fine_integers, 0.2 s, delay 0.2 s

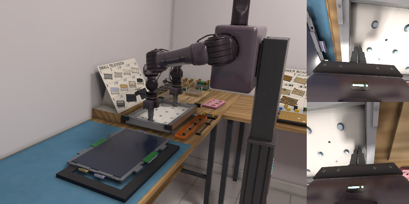R 504 -411 22, 0 0 -100, 1 -100 0, 2. L 502 -64 23, -1 0 -100, 1 -100 0, 2. Base. Camera -223 1308 604, 44 -85 -29, -88 -47 3
50448,-41056,2164,-31413,-83,-33,198,50216,-6356,2298,-31410,-84,133,198,0,0,0

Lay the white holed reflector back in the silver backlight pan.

50444,-41090,1904,-31444,-37,15,0,50264,-6305,1960,-31416,-43,56,0,10,-7,-3
